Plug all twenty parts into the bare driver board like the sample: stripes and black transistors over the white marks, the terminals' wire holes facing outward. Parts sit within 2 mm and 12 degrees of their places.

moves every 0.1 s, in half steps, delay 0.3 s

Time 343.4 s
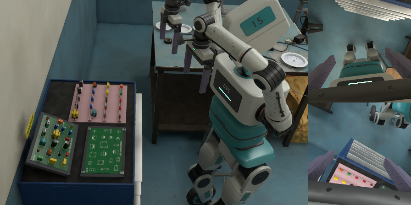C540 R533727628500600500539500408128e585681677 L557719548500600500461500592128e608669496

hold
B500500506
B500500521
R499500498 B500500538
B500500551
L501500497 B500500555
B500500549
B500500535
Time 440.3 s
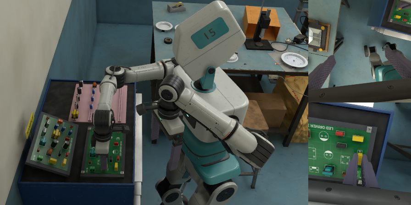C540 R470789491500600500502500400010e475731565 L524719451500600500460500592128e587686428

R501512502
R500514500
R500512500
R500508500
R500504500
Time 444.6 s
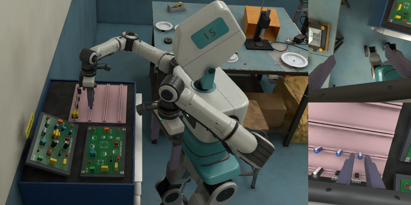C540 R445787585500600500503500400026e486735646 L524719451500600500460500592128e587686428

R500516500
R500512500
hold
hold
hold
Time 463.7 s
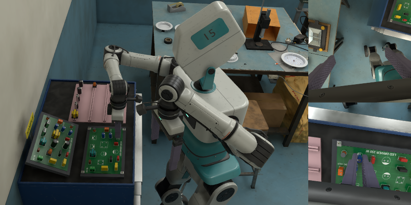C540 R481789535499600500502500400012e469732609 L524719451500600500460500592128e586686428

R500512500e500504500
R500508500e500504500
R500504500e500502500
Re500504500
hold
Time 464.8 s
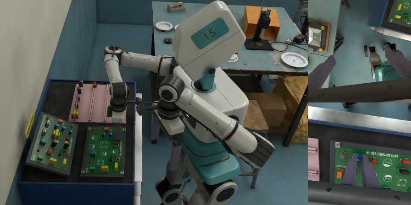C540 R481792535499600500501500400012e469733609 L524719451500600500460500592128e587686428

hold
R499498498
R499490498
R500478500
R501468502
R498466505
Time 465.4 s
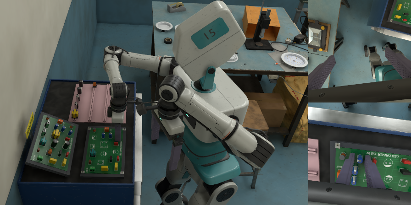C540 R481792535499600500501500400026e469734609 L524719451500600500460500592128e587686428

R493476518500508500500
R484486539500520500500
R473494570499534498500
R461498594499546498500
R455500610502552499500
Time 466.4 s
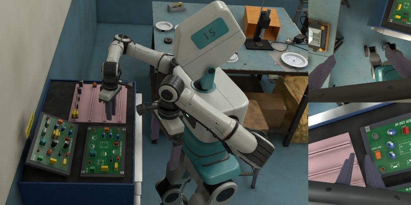C540 R469784563500600500456500410026e479732636 L524719451500600500460500592128e587686428

R452500618503558501500
R453500620503558501500
R454500617502556499500
R455502614502554499500
R459506599503548501500
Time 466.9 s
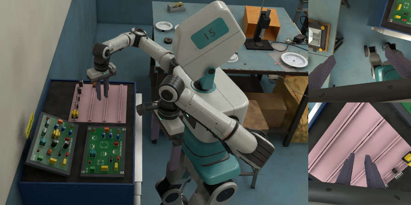C540 R456784596500600499415500447026e497735657 L524719451500600500460500592128e587686428

R468506579501538502500
R479506548501522502500
R490506524503510501500
R495504509503504501500
hold
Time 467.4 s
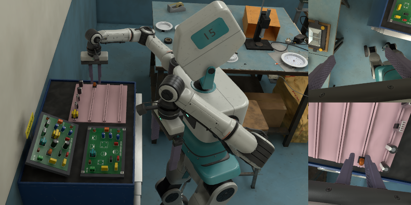C540 R445785625501600499400501493026e507736664 L524719451500600500460500592128e587686428

hold
hold
hold
R498510496
R498520496
R499524498
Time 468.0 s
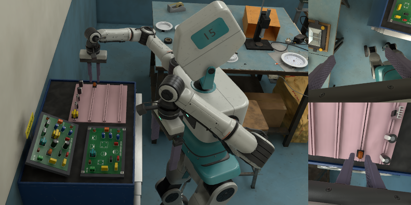C540 R444786628500600500400500498026e507736664 L524719451500600500460500592128e587686428

R500522500
R500518500
R500514500
hold
hold
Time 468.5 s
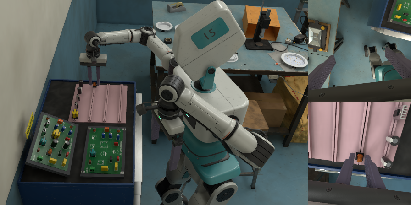C540 R443791628500600500400500498026e508736664 L524719451500600500460500592128e587686428

hold
R500500500500500500474
hold
hold
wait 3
R500494500
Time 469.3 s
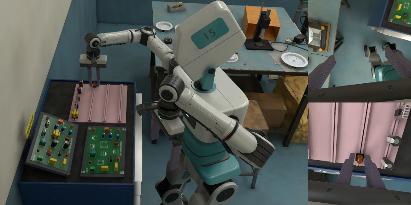C540 R443792628500600500400500498016e508736664 L524719451500600500460500592128e587686428

R500482500
R500468496
R502458488
R505458472
R510468446
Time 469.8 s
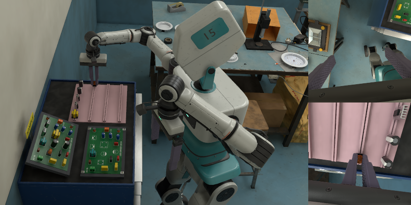C540 R443790628500600500400500498012e508736664 L524719451500600500460500592128e587686428

R513480417e468490476
R517492395e459486469
R520498383
R521500379
R521500379
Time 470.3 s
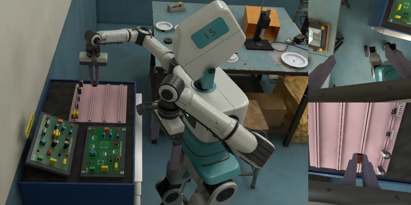C540 R446781613500600501400500498012e502735661 L524719451500600500460500592128e587686428

R519500379
R519500379
R520500381e445488421
R521500380e451482414
R521500379
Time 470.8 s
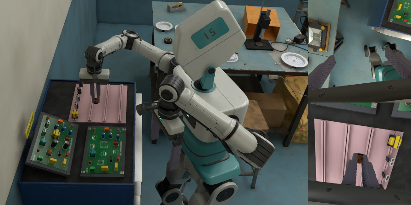C540 R451781579500600501400500498012e486732646 L524719451500600500460500592128e587686428

R519500379
R520500381
R520500381
R519500379
R519506379
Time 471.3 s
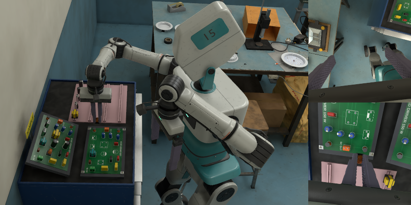C540 R457781546500600501400500498012e472729620 L524719451500600500460500592128e586686428

R520514381
R520520392
R516526409
R510528435
R502522464
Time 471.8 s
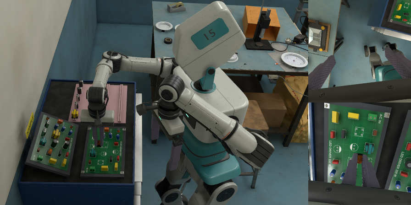C540 R463783513501600501400501498012e469728589 L524719451500600500460500592128e586686428

R500514485
hold
hold
hold
hold
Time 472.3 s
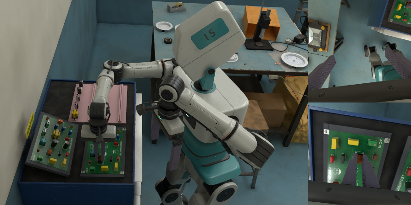C540 R465789500500600500400500498012e472730574 L524719451500600500460500592128e586686428

R501504502
R503508501
R503512501
R500512500
R500510500
R500508500
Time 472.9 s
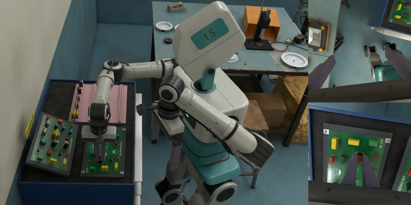C540 R465790500500600500400500498012e471731575 L524719451500600500460500592128e586686428

R500506500
hold
hold
R500502500500500500534
hold
hold
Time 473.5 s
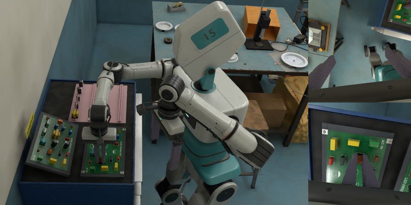C540 R465792500500600500400500498012e471732575 L524719451500600500460500592128e586686428

hold
hold
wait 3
R500494500
R500482500
R497466503500502500500
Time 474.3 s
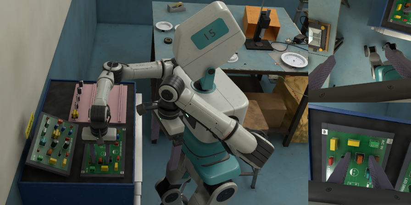C540 R465792500500600500400500498046e471732575 L524719451500600500460500592128e587686428

R495454509500506500500
R485452526500518500500
R471458551500534500500
R457470579500550500500
R446488599500562500500
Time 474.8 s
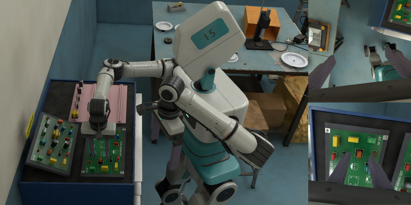C540 R464784502500600500400500501046e471729575 L524719451500600500460500592128e586686428

R442498609500570500500
R441500614502574499500
R439500614501574497500
R439500612500574500500e511500589
R439504612500572500500e514500579
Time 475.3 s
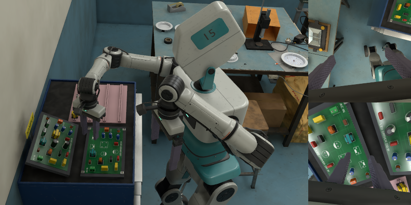C540 R451779527499600499416500554046e469726596 L524719451500600500460500592128e587686428

R440508610502572499500e519502570
R445518601502566499500
R453522585503556501500
R467524561503540501500
R482520536500522500500
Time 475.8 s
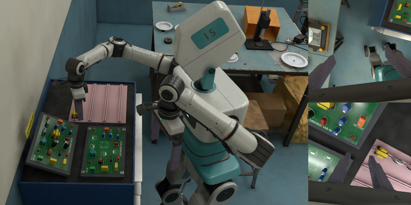C540 R434780558500600499471501596046e472727619 L524719451500600500460500592128e587686428

R491512515500508500500
R497504503501502502500
hold
hold
hold
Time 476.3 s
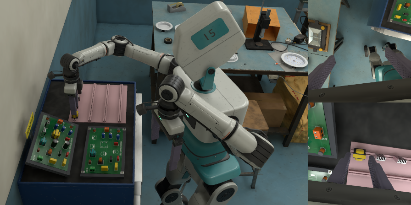C540 R428785570500600500498500600046e475730627 L524719451500600500460500592128e586687428

R499508498
R498518496
R499524498
R500522500
R500518500
R500512500
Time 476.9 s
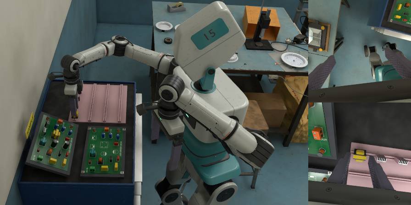C540 R428787569500600500497500600046e475731627 L524719451500600500460500592128e586687428

R498506501
hold
hold
hold
R502500499500500500460
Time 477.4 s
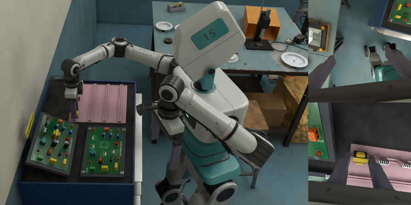C540 R427791569500600500497500600046e475732627 L524719451500600500460500592128e586687428

R502500499500500500460
R500500500500500500460
hold
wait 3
R500500500500500500460
R500500500500500500490
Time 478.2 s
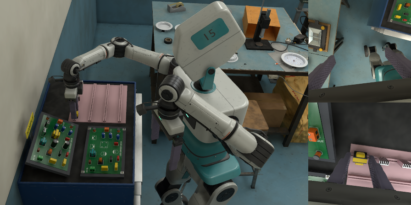C540 R427791569500600500497500600046e475732627 L524719451500600500460500592128e586687428

R500500500500500500490
R500494500500500500490
R500482500
R501466497
R506452493
R519450479
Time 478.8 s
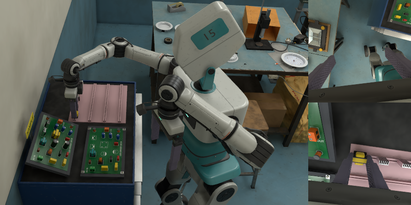C540 R427790569500600500497500600033e475732627 L524719451500600500460500592128e586687428

R537456459
R552470439
R565486423
R575496414
R578500413
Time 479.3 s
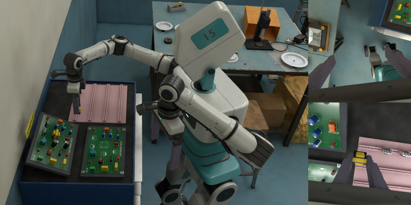C540 R433779563499600500497500600033e474728625 L524719451500600500460500592128e586687428

R577502414e488486444
R576502412
R570508419
R559520434
R541528453
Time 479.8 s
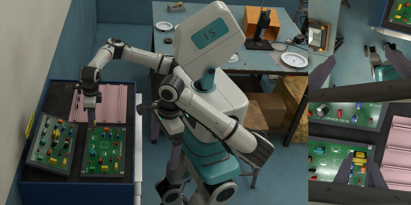C540 R454778539499600500497500600033e471725612 L524719451500600500460500592128e587686428

R523534473
R511532489
R501524497
R500514500
hold
